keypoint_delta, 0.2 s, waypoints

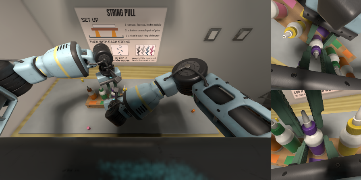R -130 456 338, -24 46 85, 96 2 27, 38. L -131 398 341, 0 100 1, -88 0 -47, 23. Base. Head 0 50. Camera 1408, 0 77 64, 100 0 0

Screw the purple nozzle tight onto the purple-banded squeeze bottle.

R499500500506500501494500498 L501501500513500507487500493 B500500500
